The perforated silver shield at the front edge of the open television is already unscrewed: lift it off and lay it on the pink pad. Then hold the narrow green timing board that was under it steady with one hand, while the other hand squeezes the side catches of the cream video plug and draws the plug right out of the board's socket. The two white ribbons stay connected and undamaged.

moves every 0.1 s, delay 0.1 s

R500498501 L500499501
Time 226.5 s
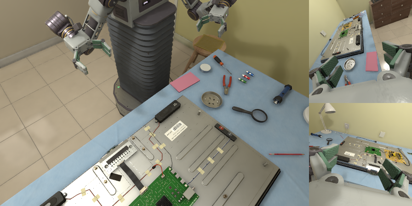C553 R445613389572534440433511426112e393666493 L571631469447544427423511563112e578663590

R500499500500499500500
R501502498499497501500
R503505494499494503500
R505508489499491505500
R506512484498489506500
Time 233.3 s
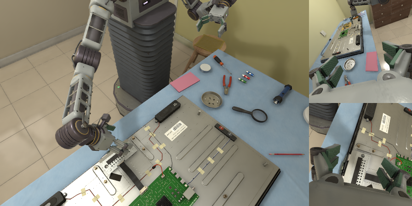C553 R465667330545584531569490428102e424628412 L571631469447544427423511563112e578663591

R501520496
R501517499
R501514501499501501500
R500510502
R499507502
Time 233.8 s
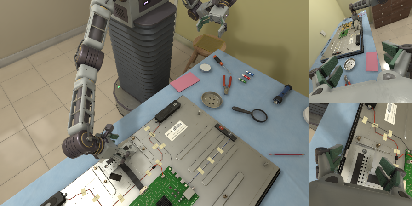C553 R466679328545584530568490427099e428627411 L571631468447544427423511563112e578663591

R499503502
R500500502
hold
hold
R500497503500500500474
hold
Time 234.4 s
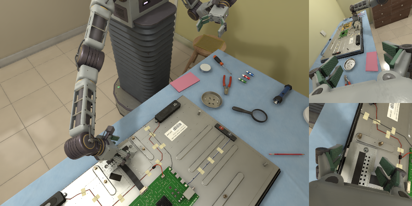C553 R466682328544584530567490427099e429627411 L571631468447544427423511563112e578662591

hold
hold
hold
hold
R500498502500500500497
hold
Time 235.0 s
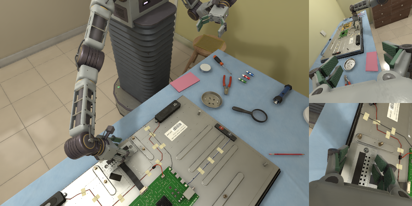C553 R466682328544584530567490427075e429627411 L571631468447544427423511563112e578662591

hold
hold
hold
R500493502
R500488503
R502482506
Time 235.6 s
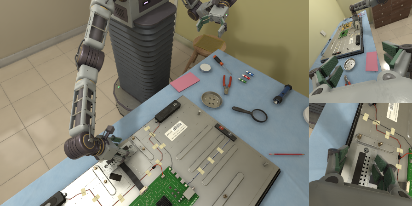C553 R466681328544584530567491427075e429627411 L571631468447544427423511563112e578663591

R504478510
R507473515
R509471520e480506508
R511476524e474503509
R511484529e475506511
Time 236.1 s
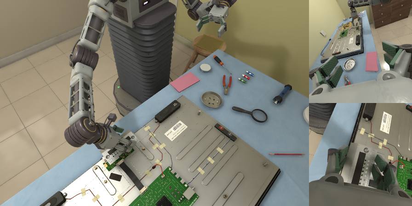C553 R470668334544585529567490427075e420630414 L571631468447544428423511563112e578663591

R512489532501501499500e480511514
R512492534e483514516
R513495537e485516517
R514498540500501499500e486518519
R516498545e487519521
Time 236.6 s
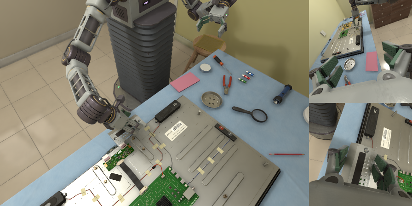C553 R476664352545585529566490426075e407637423 L571631468447544427423511563112e578663590

R517498549501501499500e489519522
R518498549501501500500e486512519
R520498548501501500500e477497514
R521499548501501500500e478493511
R523499548501501499500e488500511
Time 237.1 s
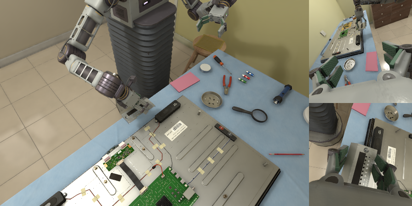C553 R486664378545585527564490424075e397643434 L571631469447544428423511563112e578663590

R526499547501501499500e496508511
R527499545e501510508
R529499544500501500500e504509505
R530499542500502500500e507508502
R532499541
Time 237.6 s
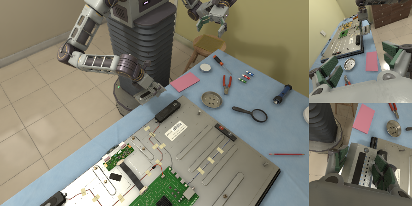C553 R501664403546585526562490423075e393646439 L571631468447544427423511563112e578663590

R533500540501501499500
R535500538
R536500538500501499500e523511494
R536500537e527513495
R536500536500502500500e529513495
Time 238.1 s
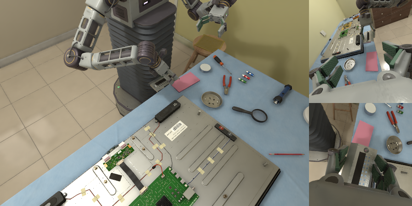C553 R520665425547585526561490421075e401650437 L571631468447544427423511563112e578663590

R532499532e529512496
R527499528e526512498
R519499520
R511499511499501499500
R505498505
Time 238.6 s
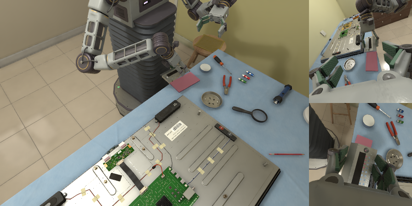C553 R534666439547585525559491420075e414656436 L571631469447544427423511563112e578663590

hold
hold
hold
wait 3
R499500500
hold
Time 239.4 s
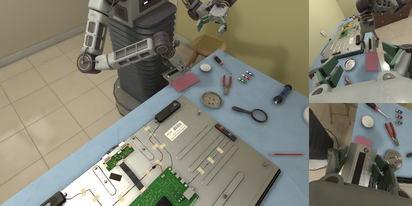C553 R535666439548584524559490420075e415656436 L571631469447544427423511563112e578662590

R499499500
hold
hold
R504501503
R509504506
R517509510
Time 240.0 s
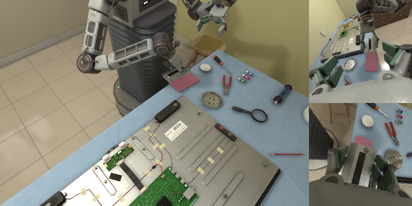C553 R536667439548584524559490420075e416656436 L571631469447544427423511563112e578662590

R524514513
R529521516500501500500
R529527516e525515511
R520529512
R508527507
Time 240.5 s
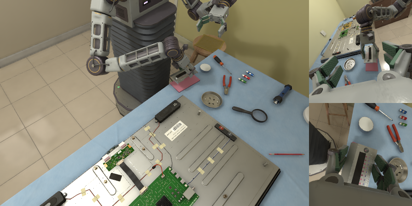C553 R549677446548584524558490419075e427662439 L571631469447544427423511563112e578663590

R501520503
R499512501
R500508501
R500507501
R499506501
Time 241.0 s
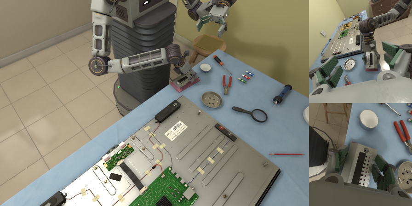C553 R552688448548584524558490419075e427664442 L571631469447544427423511563112e578663590

R499505500
R499503500
R499500501500500500521
hold
hold
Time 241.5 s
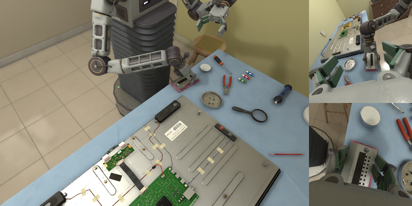C553 R552691448548584524558490419075e426664442 L571631469447544427423511563112e578663590

hold
hold
hold
R500498500
hold
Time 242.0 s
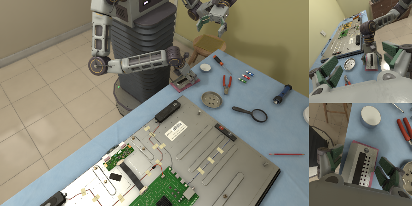C553 R552691448548584524558490419096e426664442 L571631469447544427423511563112e578663590

hold
hold
R499493501 L502496504
R500486501 L504493507
R501478499500502499500e507500498 L506490509
R503472496501504499500e508500498 L507488510
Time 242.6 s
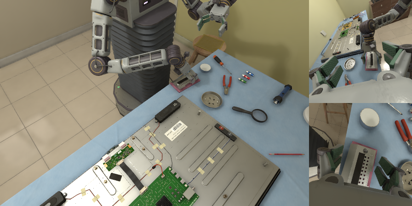C553 R552688448548584524558490419096e427664441 L572630470447544427423511563112e579662591

R507467491502509498500e511500498 L507488510
R512465485502514496500e513501499 L508488510
R515470480502517495500 L508489510
R518476477503518495500 L507489510
R521485474503517495500 L507488511
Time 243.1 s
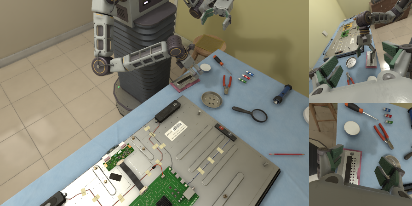C553 R557672441557581516540490409096e432664441 L577624475447544427423511563112e581660593

R523493471502517495500 L507488510
R525499468502518495500e520505507 L507490509
R526502467503518495500e522506509 L505492507
R526505466503518495500e522505507 L502495504
R525506466502517495500e522503507
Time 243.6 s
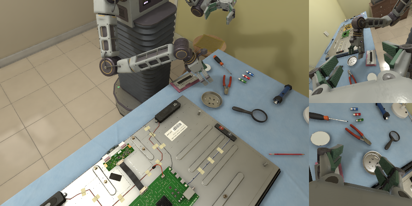C553 R570669424566575501507495400096e442666444 L581619480447544427423511563112e583658595

R522505469501516495500e522502507
R519503473501514496500
R513503482501510497500
R508501489500506498500
hold
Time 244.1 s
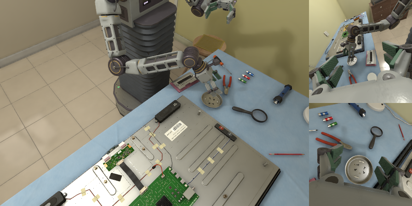C553 R582672409570570485480500402096e452667446 L581619480447544427423511563112e584658595

hold
hold
R499499500
hold
L498497501
L498497501
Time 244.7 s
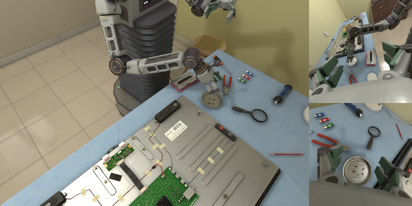C553 R583672408570570483477500403096e453667447 L581619480447544427423511563112e584658595

hold
hold
R499504499500500500490
R498509498500500500476
R497513497
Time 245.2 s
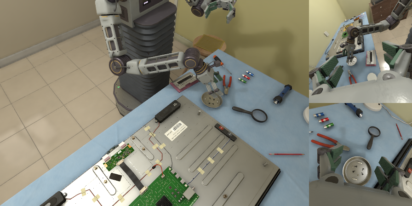C553 R583673407570570483477500403096e453667447 L581618480447544427423511563112e584657595

R497514497500500500471
R498515497
R498516497
R498515499
R498514500
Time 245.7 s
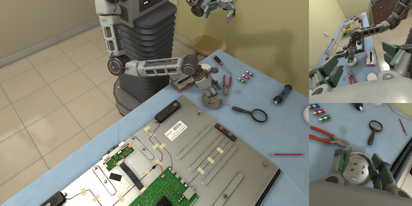C553 R582682405570570484477500403058e451668448 L581619480447544427423511563112e584657595

R499512500e501503506
R499509500
R499504501
hold
hold
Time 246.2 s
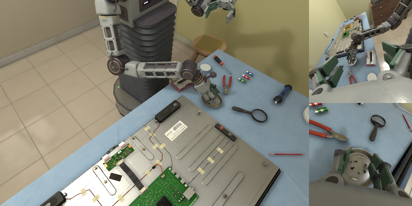C553 R582688405570570484477500403058e450669450 L581619480447544427423511563112e584657595

R499499500
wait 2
R500498503500500500519
R500498505
R501498509
R502498513
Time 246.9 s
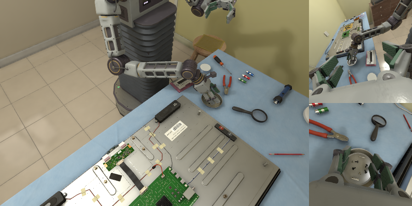C553 R582688406570570484477500403068e450670450 L581619480447544427423511563112e584657595

R503499519
R504499523
R505499527
R506498530
R506498533
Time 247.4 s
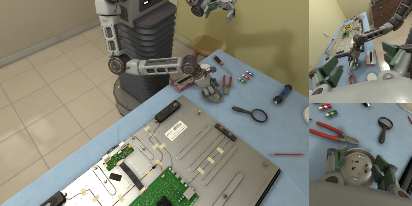C553 R584688417570570483477499403077e450672454 L581619480447544427423511563112e584657595

R506498532
R506498532e504503508
R506498531e499495487
R505499527e497487470
R503499522e499484467
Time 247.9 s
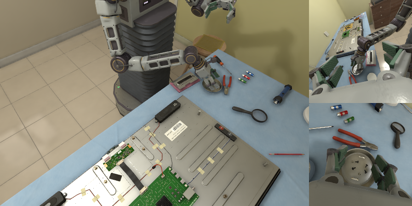C553 R588688435570570483477499403077e451673457 L581619480447544427423511563112e584657595

R502500518e501485472
R501500514500500500492e502487478
R500499510e502490485
R500498506e502494491
Re502497495
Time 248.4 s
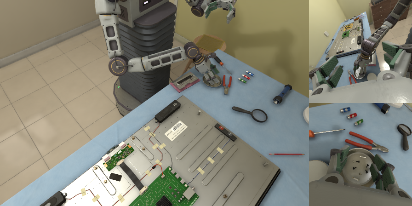C553 R590688444570570483477499403070e451666444 L581619480447544427423511563112e584657595

hold
hold
R499494501
R499488501
R499479500500501500500
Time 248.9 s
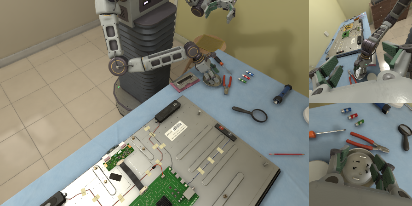C553 R590688445570570483477499403069e451665442 L581619480447544427423511563112e584657595

R499473499501503501497
R498464497501506501500
R495460491501508502495e515490490
R488470477502510503500e506481477
R482483462502510503497e494478472
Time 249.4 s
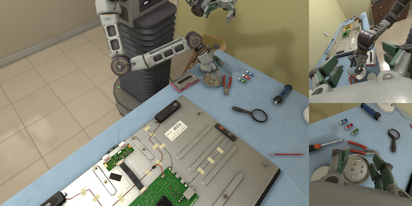C553 R589672443567571479469500405064e456662439 L581619480447544427423511563112e584658595

R479492455502510503500e488484479
R477495455502510503500
R477497456501509503500
R478497455501509503496
R478497456501509503500
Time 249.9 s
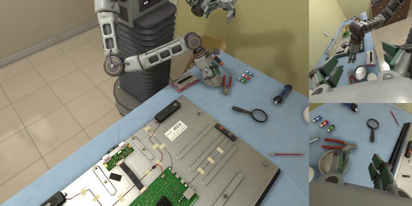C553 R578667420558576469452501412061e450654429 L581619480447544427423511563112e584657595

R478496456501509502500
R478497456501509502500
R478497456501510503495
R478496456501510503500
R478496457501509503500
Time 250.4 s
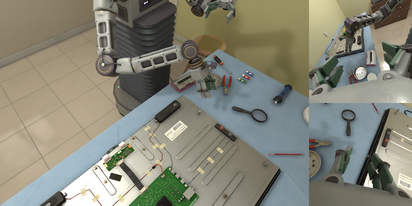C553 R567666395548579462437501422052e443649424 L581619480447544427423511563112e584657595

R481496463501508502500
R484496469501507502500e500496497
R489497480501504501500e502499499
R494498488500502501500
R497499495
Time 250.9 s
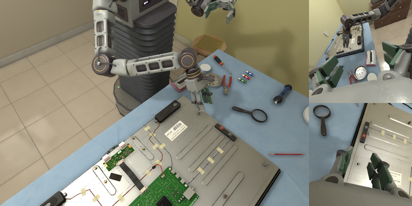C553 R558665376540582459427500431052e440646421 L581619480447544427423511563112e584657595

R499498499499501500500
R499498501
hold
hold
hold
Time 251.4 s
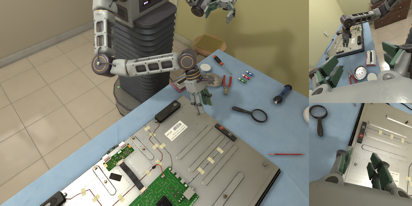C553 R557665374539582457427500432052e440646421 L581618480447544427423511563112e584658595

R500504502500500500492
R500509503500500500481
R499515503
R499518503500500500495
R499518503
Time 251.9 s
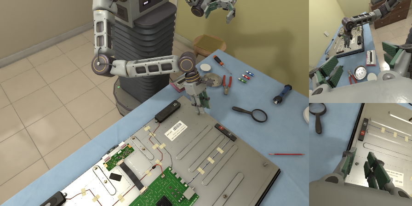C553 R557671375539582458427500432031e440647422 L581619480447544427423511563112e584658595

R499516502
R500514501
R500510501
R499505501
R499500501
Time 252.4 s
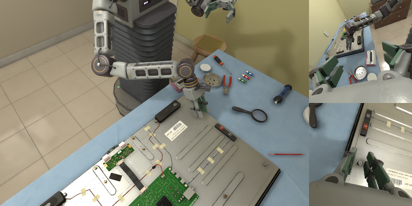C553 R557679375539582458427500432031e438649424 L581619480447544427423511563112e584658595

hold
R499498501500500500469
hold
hold
hold
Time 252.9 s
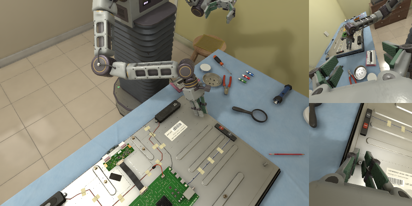C553 R557679375539582458426500432010e438649424 L581619480447544427423511563112e584658595

R500498501
hold
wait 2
R502497502
R504496503
R507494506
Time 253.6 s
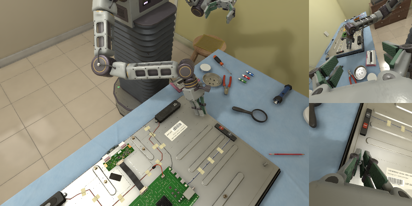C553 R557679375538582458426500432009e438649424 L581618480447544427423511563112e584658595

R511492509
R516491513
R519491516
R519491518
R516491517 L499498502
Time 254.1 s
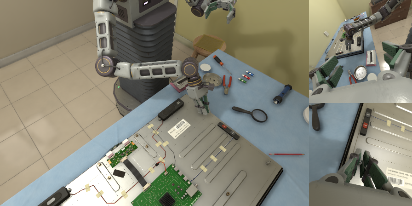C553 R562679378537582457425499434009e443650424 L581619480447544427423511563112e584658595

R515491516e513496498
R515491515e512491494
R516491515e513493495 L500499502
R517491516e515497499
R517491517e514495497
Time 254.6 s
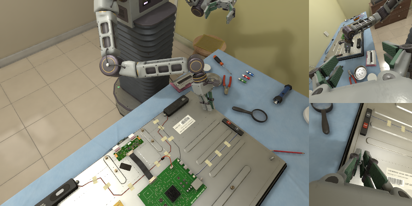C553 R569679384537582457425500434009e448649424 L581619480447544427423511563112e584657595

R517491517e513491494 L500498503
R517491516e514493497
R517491516e515496500
R517491517e515493498
R516491517e514490495
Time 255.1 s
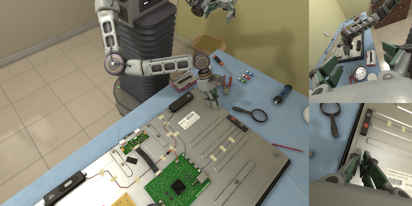C553 R576679389537582457425500434009e454646423 L581619480447544427423511563112e584657595

R517491517e515492497
R517491517e516496501
R517491518e516493499
R517491517e516489496
R517491517e516491499
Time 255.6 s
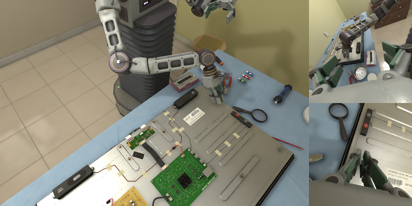C553 R583679395537582457425500434009e460643422 L581619480447544427423511563112e584657595

R517491517e517495502
R516491517e516492500
R515491515e515489497
R512491513e512491498
R509491511e510495500
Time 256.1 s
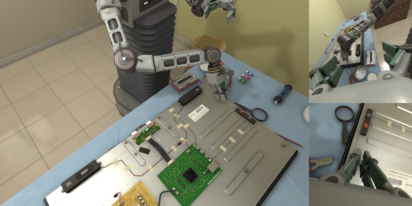C553 R589679400537582457425500434009e466639421 L581619480447544427423511563112e584658595

R506491509
hold
hold
hold
hold
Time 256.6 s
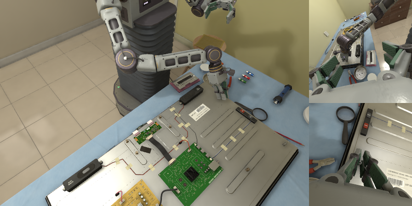C553 R590679401537582457425500434009e468639421 L581619480447544427423511563112e584658595

hold
hold
hold
R503493506
R502495504
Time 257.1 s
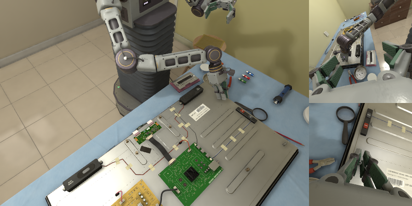C553 R590679401537582457425500434009e468639421 L581619480447544427423511563112e584658595

R501497503499497500500
R500499501499497500523
hold
hold
R500499500
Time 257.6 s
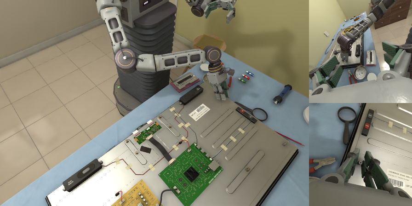C553 R590679401539582458426500433025e467639421 L581619480447544427423511563112e584658595

L499498501
R498498500 L498498500
R499497500 L499499501
R499492501
R499486501 L499499500
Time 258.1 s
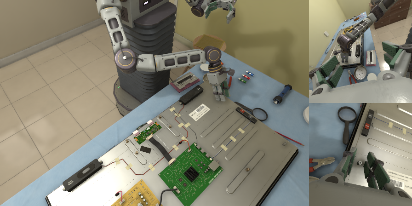C553 R590679401539582458427500432032e467639421 L581619480447544427423511563112e584658595

R497478498 L496498496
R493471495500501500509 L492498490500499500497
R485466488 L485498480499498501500e497503483
R475465481500500500513 L479499471499498501495e495504477
R466469476 L474499464499497502500e495503472
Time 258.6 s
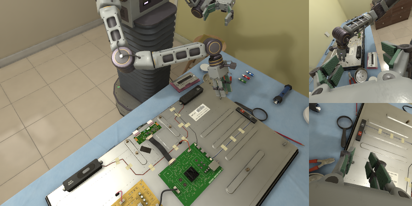C553 R585665397539582457426500432044e465635417 L577619473448543426422511561108e583658591

R461474475501501500507 L472498459499497502500e495503468
R458477475 L471499457499497502500e493503466
R458477474500501500508 L471499457498496502495e491502466
R458478474 L470498458498496502500e489502466
R457478475500501501508 L471499457498496503497
